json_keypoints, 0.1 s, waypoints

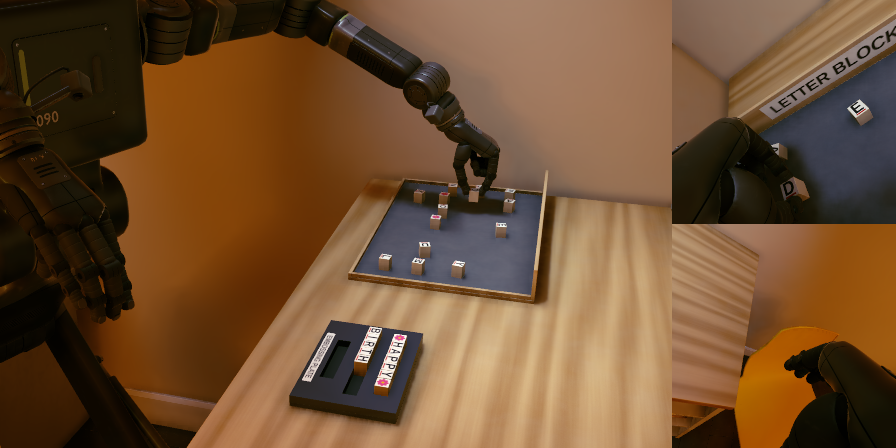R 412 -249 245, 0 0 -100, 100 0 0, 96, tips 15 -12 123, 21 106 124, 4 106 125, -13 107 122, -28 104 102. L 394 657 55, 0 0 -100, -88 -47 0, 5, tips 15 -31 124, 16 -58 125, 6 -44 71, -10 -40 62, -21 -39 56. Base. Camera 1027 -663 619, -54 74 -41, 81 59 0
{"right": {"points": [412.3, -248.9, 365.4, 354.0, -249.1, 245.6, 470.0, -249.2, 245.3], "thumb": [15.0, -12.0, 123.1], "index": [21.1, 105.6, 124.2], "middle": [4.0, 106.3, 125.3], "ring": [-12.5, 106.7, 121.6], "little": [-28.1, 104.4, 102.2]}, "left": {"points": [394.3, 657.3, 175.2, 383.0, 650.9, 55.2, 405.0, 662.7, 55.2], "thumb": [15.1, -30.9, 123.9], "index": [16.0, -58.3, 125.5], "middle": [6.1, -43.5, 70.7], "ring": [-10.0, -39.8, 62.4], "little": [-21.1, -39.5, 56.4]}, "base": [0.0, 0.0, 0.000]}

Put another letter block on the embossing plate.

{"right": {"points": [412.4, -249.7, 365.3, 354.1, -249.7, 245.4, 470.1, -249.7, 245.1]}, "left": {"points": [401.0, 612.6, 195.2, 392.7, 608.0, 75.2, 410.3, 617.6, 75.2], "thumb": [16.3, -44.8, 119.5], "index": [18.1, -45.0, 120.6], "middle": [6.1, -43.5, 67.7], "ring": [-10.0, -39.8, 59.7], "little": [-20.1, -40.0, 54.7]}, "base": [0.3, 0.6, 0.000]}
